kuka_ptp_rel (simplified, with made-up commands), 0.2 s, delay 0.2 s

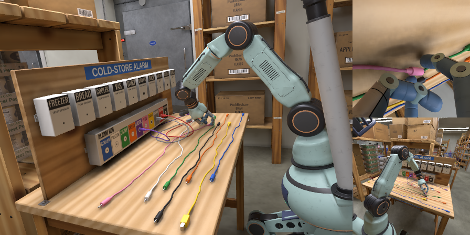R joints 12 19 102 -35 64 128, 397 -224 11, -29 -51 -81, -39 -71 59, 33, tips 0 28 103, 19 11 147, -20 11 147. Torso joints 81. Base. Camera 103 909 371, 37 -89 -26, -93 -36 -8

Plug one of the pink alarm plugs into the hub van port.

PTP_REL {A1 -0.26, A2 -0.50, A3 0.91, A4 -0.08, A5 -0.21, A6 0.47}
GRIP(33.2)
